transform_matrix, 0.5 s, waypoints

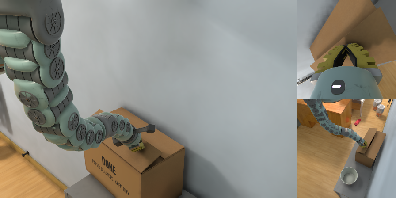R 127 400 293, -14 63 -76, 76 -43 -49, 0. Camera 786 -265 996, -59 65 -49, 74 67 0
matrix: 0.638 0.757 -0.144 0.127 0.650 -0.428 0.628 0.400 0.414 -0.494 -0.765 0.293; gripper: 0.000

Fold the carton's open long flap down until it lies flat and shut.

matrix: 0.643 0.754 -0.138 0.128 0.645 -0.435 0.629 0.406 0.414 -0.493 -0.765 0.273
